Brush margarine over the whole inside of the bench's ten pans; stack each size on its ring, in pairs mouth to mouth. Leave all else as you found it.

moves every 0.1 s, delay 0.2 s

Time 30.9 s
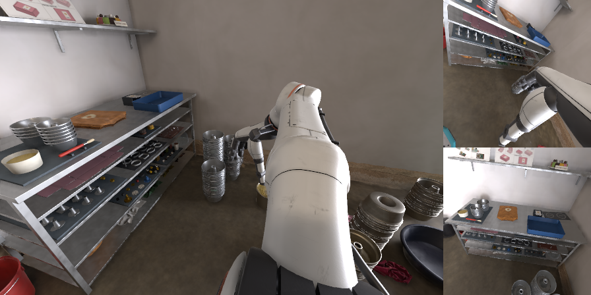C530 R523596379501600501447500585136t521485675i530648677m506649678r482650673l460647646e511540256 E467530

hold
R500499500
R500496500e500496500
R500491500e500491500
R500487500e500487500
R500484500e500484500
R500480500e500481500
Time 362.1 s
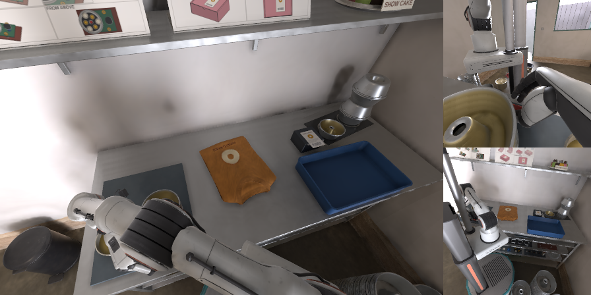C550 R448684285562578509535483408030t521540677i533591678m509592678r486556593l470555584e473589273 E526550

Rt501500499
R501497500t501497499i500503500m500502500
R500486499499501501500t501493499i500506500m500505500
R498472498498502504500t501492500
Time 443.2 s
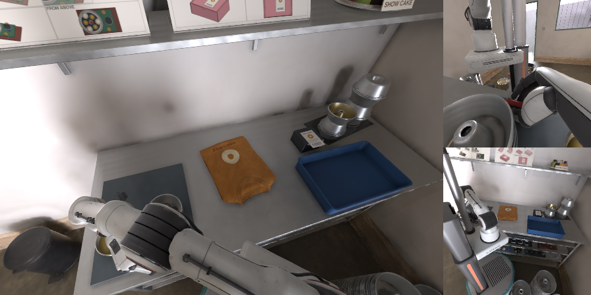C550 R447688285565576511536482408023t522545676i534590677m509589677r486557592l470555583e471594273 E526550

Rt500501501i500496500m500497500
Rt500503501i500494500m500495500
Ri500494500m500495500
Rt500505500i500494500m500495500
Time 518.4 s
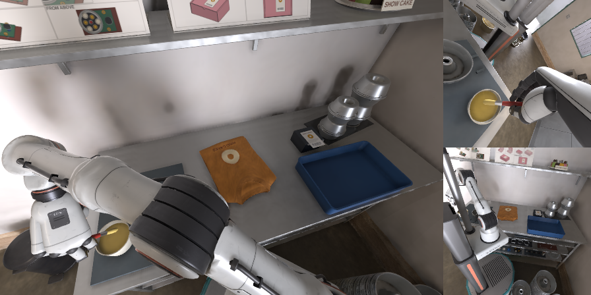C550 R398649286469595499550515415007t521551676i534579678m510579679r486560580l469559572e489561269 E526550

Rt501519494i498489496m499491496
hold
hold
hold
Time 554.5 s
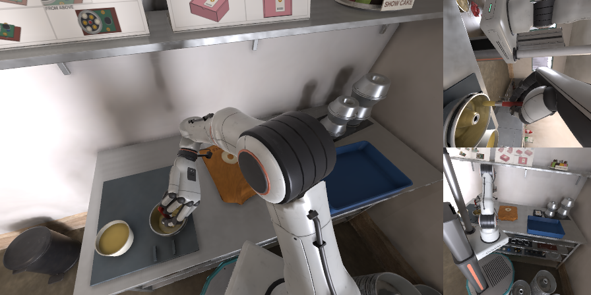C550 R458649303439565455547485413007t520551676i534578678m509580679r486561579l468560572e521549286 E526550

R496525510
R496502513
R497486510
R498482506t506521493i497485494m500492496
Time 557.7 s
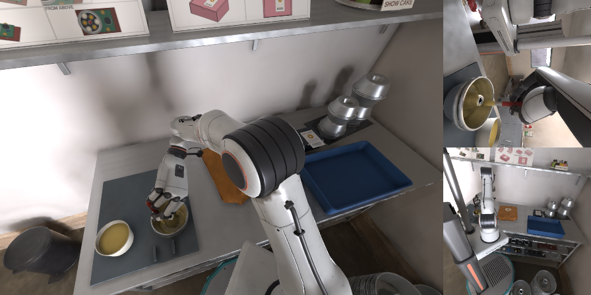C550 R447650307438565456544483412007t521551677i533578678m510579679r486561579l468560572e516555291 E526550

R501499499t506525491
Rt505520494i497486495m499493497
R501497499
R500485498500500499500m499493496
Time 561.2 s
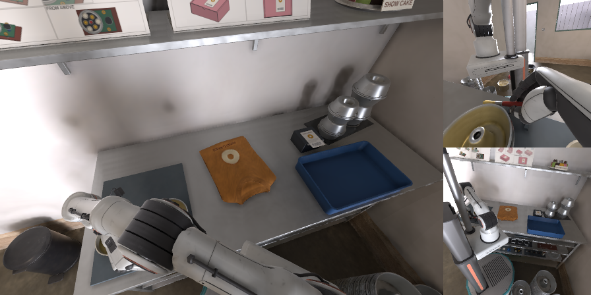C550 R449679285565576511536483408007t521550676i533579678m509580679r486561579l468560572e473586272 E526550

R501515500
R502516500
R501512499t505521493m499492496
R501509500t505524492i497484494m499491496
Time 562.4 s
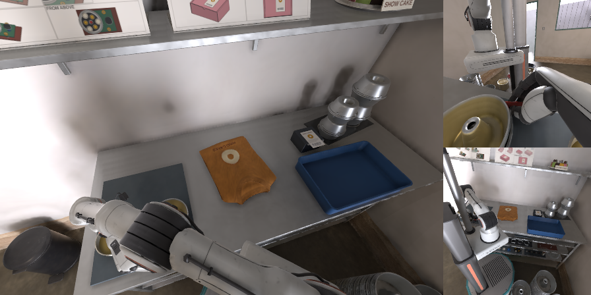C550 R448688285565576511536482408007t521550676i534578678m510579679r486561579l468560572e472592273 E526550

Rt500499500i500501500m499501500
Rt500498500i500502500m500502500
Rt501498500i499503500m500503500
Rt501495500i500507500m500508500r500499502l500499502
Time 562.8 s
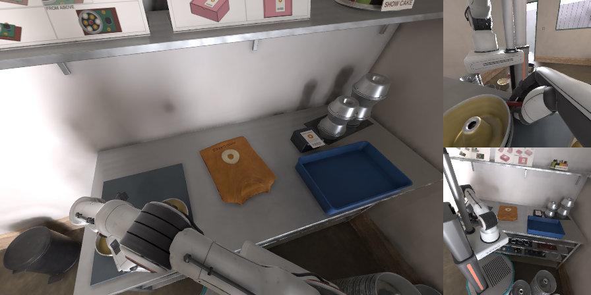C550 R448688285565576511536483408011t520548677i534580678m509580679r486561579l468560572e472592273 E526550

Rt501491499i500511499m500514499l501497506
Rt501493500i500509500m500513499r500497508l501498504
Rt500494500i500505500m500505499r500498505l501498507
Rm500499500r500496506l500500504
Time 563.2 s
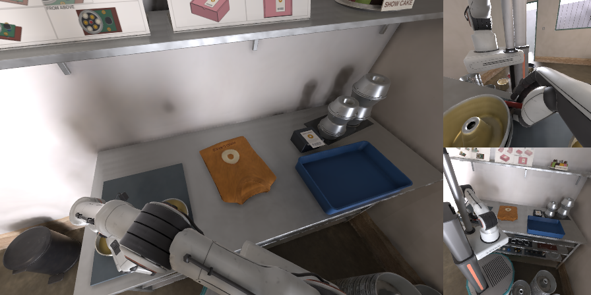C550 R448688285565576511536483408027t521542676i534589678m509591678r486560582l469558576e472592273 E526550

Rm500497500r500497505l500501504
Rl501500502
R502497500m500499500r500500503l501500502
R502493500r500501502
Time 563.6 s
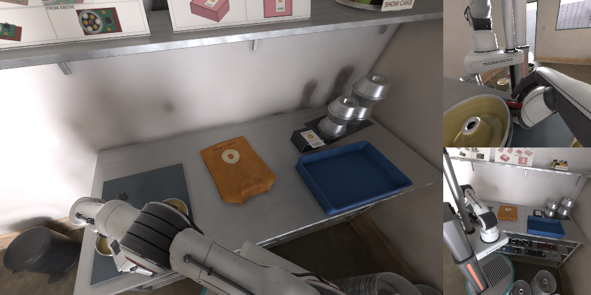C550 R448688285565576511536483408032t522539676i534592678m509593678r486555590l469558581e472592273 E526550

R501488500t500501500r500501502l500499501
R501486500t500503500r500501502l500499501
R501490500t500503500
Rt500503500l501499501
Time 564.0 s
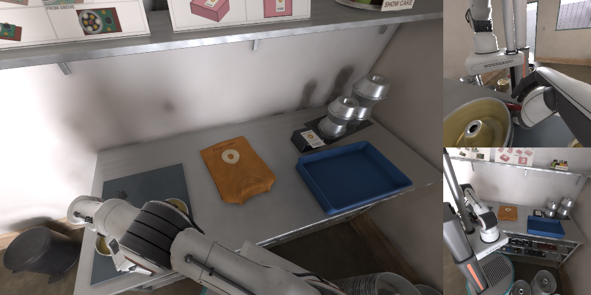C550 R448684285564576511536483408032t521538677i534592678m509592678r486556593l469557583e472590272 E526550

hold
Rt500501500
R501498500t500496500i500503500m500503500
R501487499500500501500t500492500i500507500m500507500
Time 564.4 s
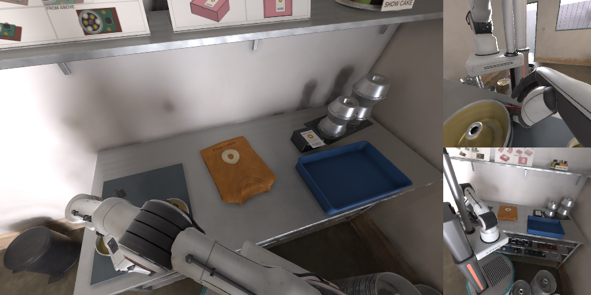C550 R448683285564576511536483408029t521542677i534592678m509592678r486557594l470556584e473589272 E526550

R500475500499501502500
R497465504499503507500t500495500
R496463512498505512500
R501466529497506515500
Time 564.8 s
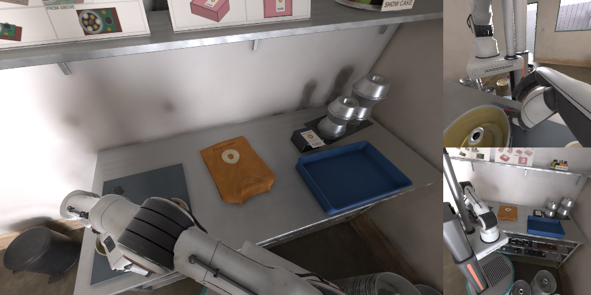C550 R448676285562577510536483408042t521535676i534598678m509598678r486557594l470555584e474585272 E526550

R509474545498507515500
R513482549498507514500t501499500
R513489542498505513500
R511496532499504510500
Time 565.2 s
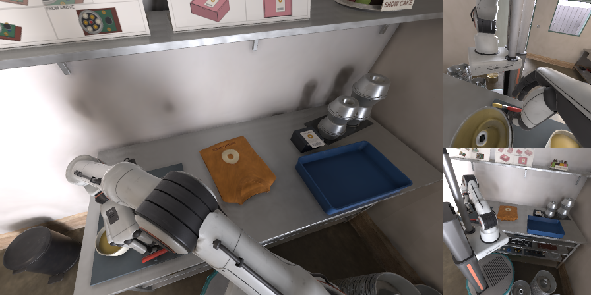C550 R448663298545589503530488405043t521535676i534599678m509599678r486557594l470555584e484571277 E526550

R508500522500502506500t501496501
R504502512500501502500
R502502504500500500500t501494502
Rt502494501
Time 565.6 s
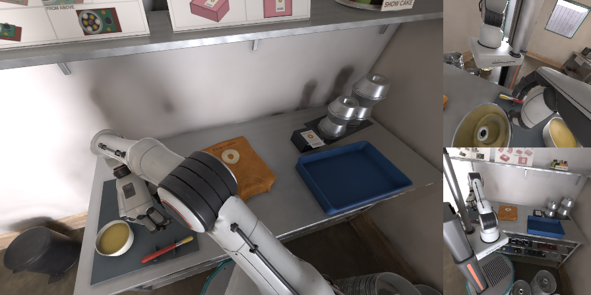C550 R450662311532595499527490404040t521537676i534599678m509599678r486557594l470555584e492567283 E526550

Rt502493501
Rt502492501
hold
Rt503492502
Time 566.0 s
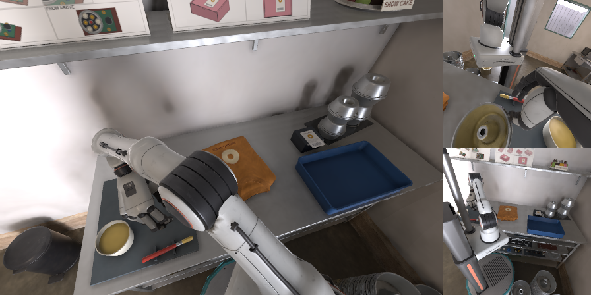C550 R450662311532595499527490404041t520536676i534599678m509599678r486557594l470555584e492567284 E526550

R501503497t503492502
R500505494
R499507493t502492501
R499508493t502492501
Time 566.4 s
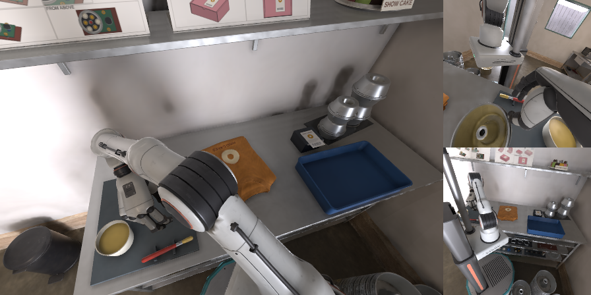C550 R450662310532595499527490404043t521535677i534599678m509599678r486557594l470555584e492567283 E526550

R499508494
R499508494
R499507493t501498500
R499507493t501499500
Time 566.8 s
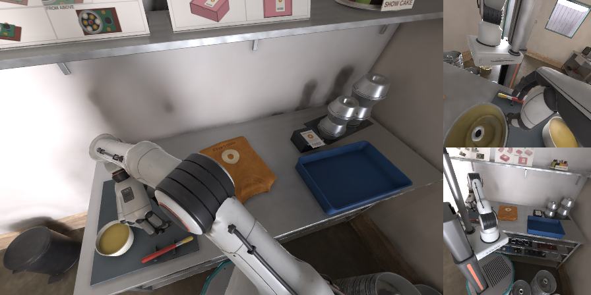C550 R449665308532595499527490404048t522529677i534599678m509599678r486557594l470555584e491568283 E526550

R499507494t501500500
R498506495t501501500
R499506495t501501500
R499507495t501501500
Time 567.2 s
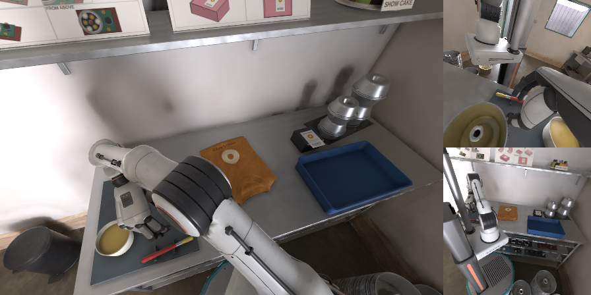C550 R448668305533595499527490404048t522530677i534599678m509599678r486557594l470555584e490569282 E526550

R499507495t500502500
R499507495
R499507496
R499507496t500501499
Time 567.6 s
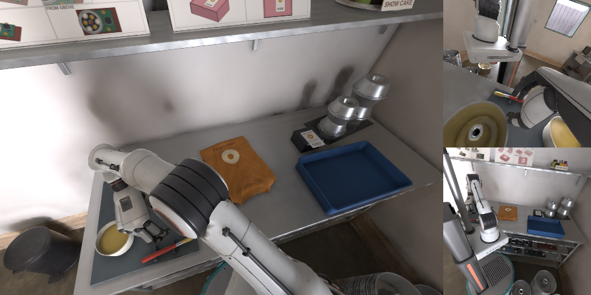C550 R447671303533594499527489404045t522532677i534599678m509599678r486557594l470555584e489570282 E526550

R499507496
R499507496
R498506495
R498504493
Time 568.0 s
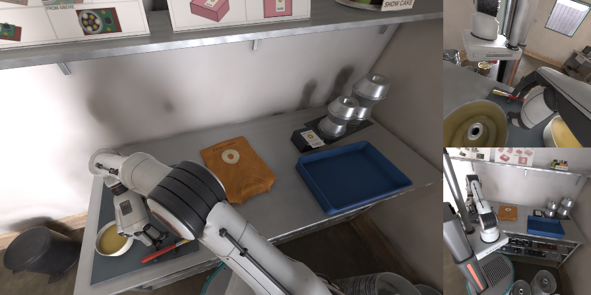C550 R446674301533594499527489404044t522534676i534599678m509599678r486557594l470555584e488571281 E526550

R497501490
R495498488
R495497489
R496497491
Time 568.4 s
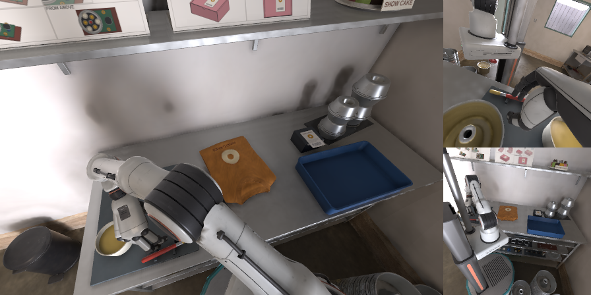C550 R444676298533594499527489404044t522534676i534599678m509599678r486557594l470555584e486572280 E526550

R498498495
hold
hold
R502486500
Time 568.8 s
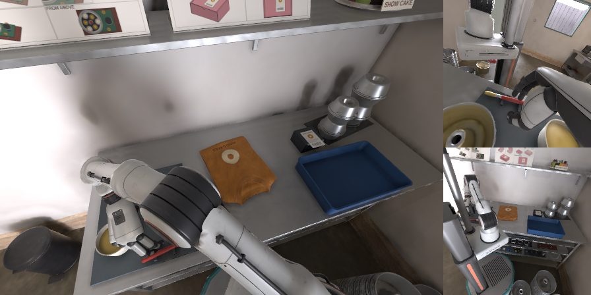C550 R442675295533595499527490404044t522534676i534599678m509599678r486557594l470555584e486571279 E526550

R502471501
R503465508500503500500
R506469518500506500500
R513482536499511500500
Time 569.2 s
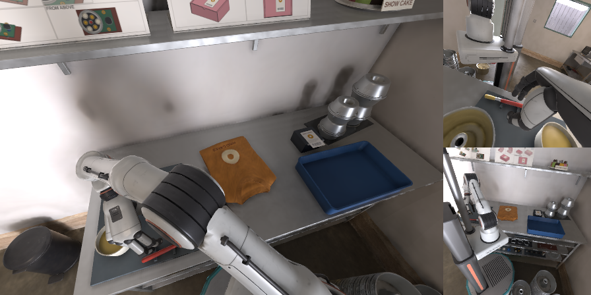C550 R442667296532595499526490404044t522534676i534599678m509599678r486557594l470555584e487568278 E526550

R519495551499515499500
R522502556500517499500
R521503550500516500500
R516503538501512500500
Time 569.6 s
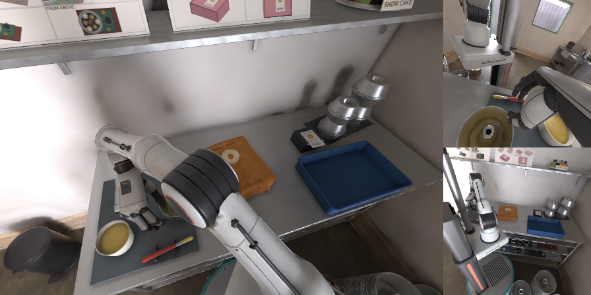C550 R448661312532595492509489401044t522534676i534599678m509599678r486557594l470555584e493568285 E526550

R512504526501507500500
R506503512501503500500
R503501503501501500500
hold
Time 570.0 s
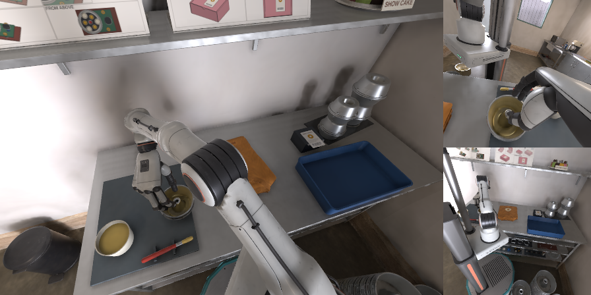C550 R454662327530595487492489401044t522534676i534599678m509599678r486557594l470555584e498573295 E526550

hold
hold
hold
hold
R500499498
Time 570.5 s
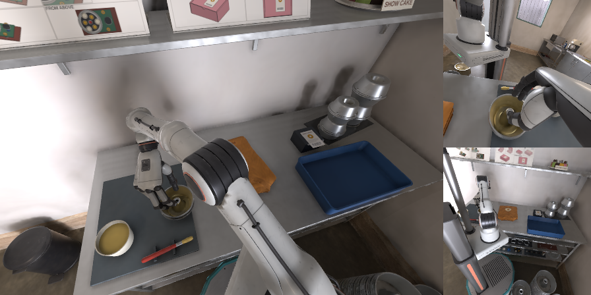C550 R454663327530595488492490401044t522534676i534599678m509599678r486557594l470555584e498573296 E526550

hold
hold
hold
R502508500
R503516500
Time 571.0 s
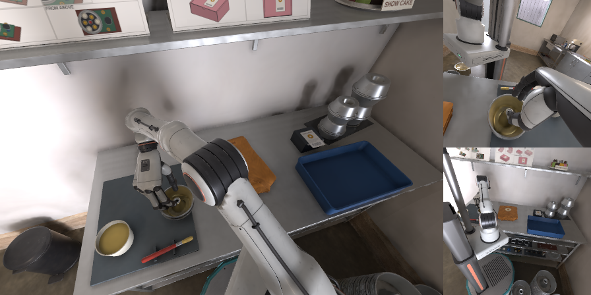C550 R454662327530595488492490401044t522534676i534599678m509599678r486557594l470555584e498573296 E526550

R503520500
R503519500
R502519500
R501518499
